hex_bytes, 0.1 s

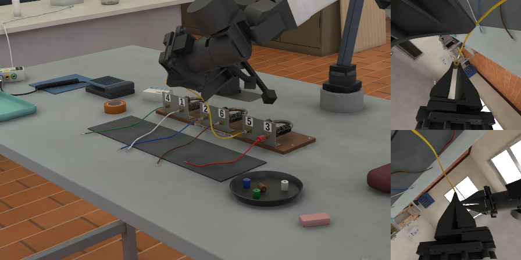R 7 356 1208, -61 33 -72, 56 -47 -69, 0. L -54 315 1179, -76 33 56, -21 68 -70, 11. Camera 1293, -1 33 94, 100 4 0

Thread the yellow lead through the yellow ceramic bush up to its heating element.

80480C7FF7FA80782FFFF8147FB7FC80C814803E74
